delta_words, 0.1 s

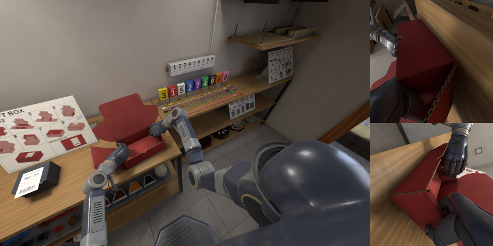R -171 612 493, -26 86 45, -86 1 -52, 5, tips 15 40 121, 21 59 124, 4 60 124, -12 61 122, -27 62 109. L -365 607 373, -55 44 71, -79 1 -61, 0, tips 10 -40 122, 20 -52 124, 3 -53 126, -12 -53 121, -28 -50 109. Base. Head -28 46. Camera 1475, 0 72 69, 100 0 0

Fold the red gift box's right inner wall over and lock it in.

R left 1 up 1 away 1 tipnear 4 tipleft 7 close 5t502519492i500488496m500493497r500495498l500498500 L right 1 down 15 tipaway 1 cw 1 tipleft 1t508472486i499515493m502510495r501503498l500499500 B500500500
